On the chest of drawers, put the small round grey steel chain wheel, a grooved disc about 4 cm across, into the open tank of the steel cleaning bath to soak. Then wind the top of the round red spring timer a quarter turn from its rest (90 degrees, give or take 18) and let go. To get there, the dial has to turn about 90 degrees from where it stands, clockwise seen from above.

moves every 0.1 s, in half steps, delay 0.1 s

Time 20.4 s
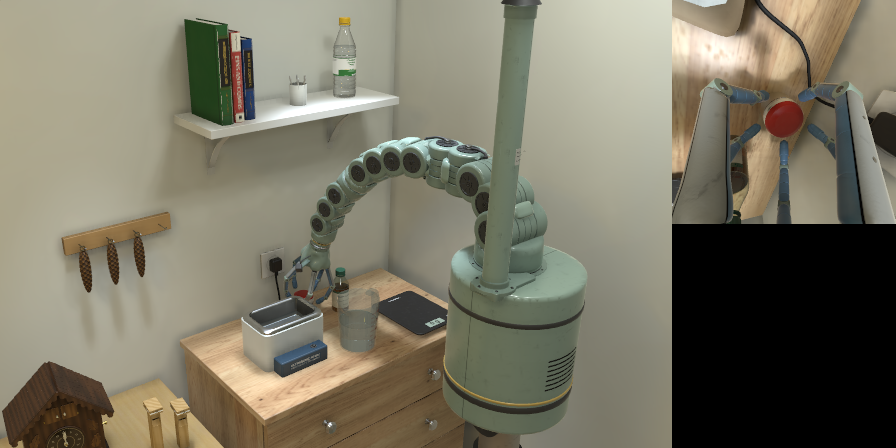C522 R476752723475594523497475597077t500455692i542486691m526536692r474536692l458486692e522639681

hold
Rt500506500i495502500m497495500r503495500l506502500
Rt500511500i489503500m493491500r507491500l511504500
Rt500512500i489504500m493490500r507490500l512504500
Rt500512500i489504500m493490500r507490500l512504500
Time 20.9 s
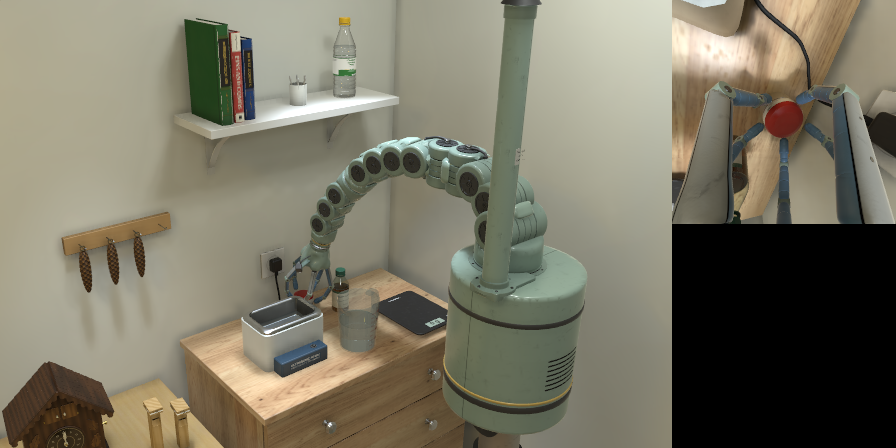C522 R476752723475594523497475597067t500461692i537488691m523532692r477532692l463488692e522639681

Rt500503499i496501499m498497499r503496499l505502499
Rt500511496i484505495m491488495r510486494l517505494
Rt500519493i473509490m485479491r517476490l528509490
Rt500522493i470510489m484478491r519474489l531510489
hold
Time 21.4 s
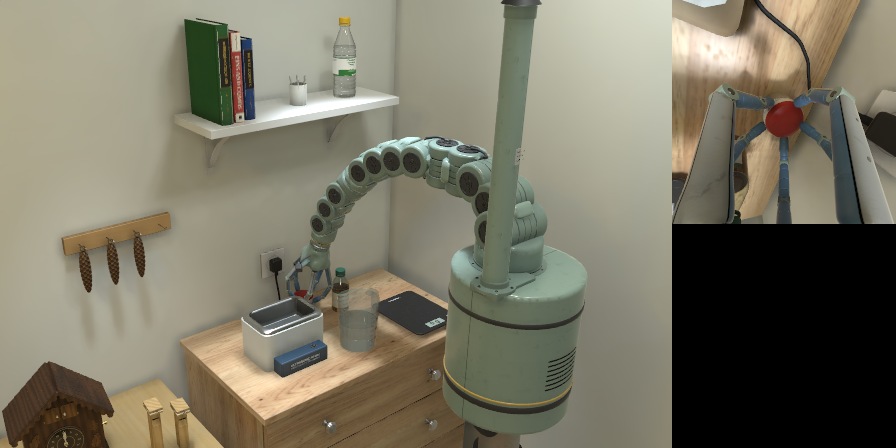C522 R476752723475594523497475597053t500467691i532490691m518525690r480528691l468490691e522639681

hold
R500504500
R500508500
R500510500500504500500
R500510500498510499500
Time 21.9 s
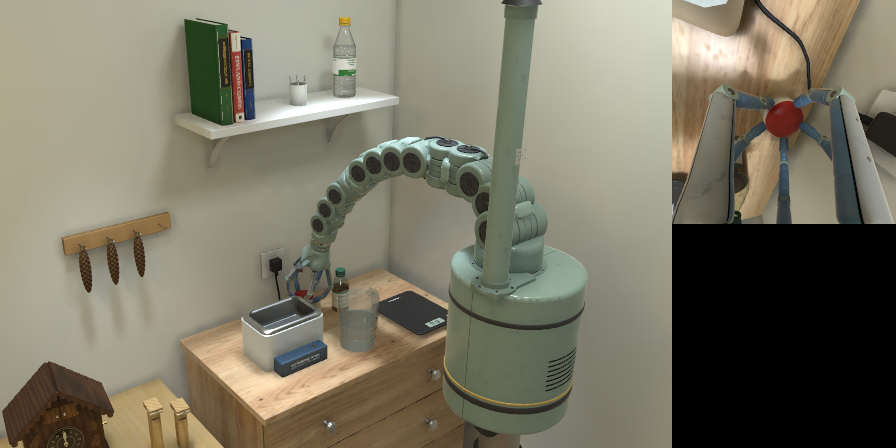C522 R476752723475594524497475597053t500467691i532490691m518525690r480528691l468490691e522639681

R498508499498520499500
R497508498498530499500
R497508498498536499500
R497508498499538497500
R497508498501538498500
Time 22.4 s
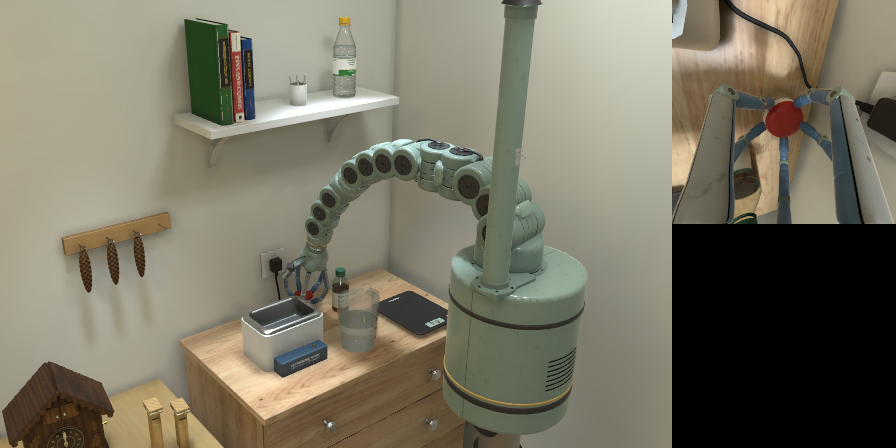C522 R476752723481594528520475595053t500467691i532490691m518525690r480528691l468490691e517639677

R498510496501538498500
R499510497498538499500
R501510498498538499500
R501510498500540500500
R499510497501540498500i471508490m485480492r517474490l530509489
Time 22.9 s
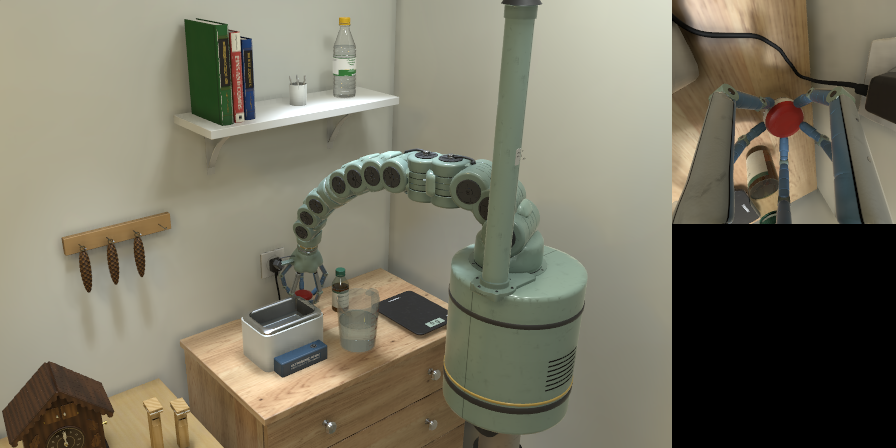C522 R475752723490594533548476584053t500467691i532490691m518525690r480528691l468490691e509643669

R501512498501534498500i471508490r517474490l530509489
R503510499500526500500i471508490r517474490l530509489
R503510499498518499500i471508489r517474489l530509489
R504510500498508499500i470508489r517474489l530509489
Ri470508490r517474490
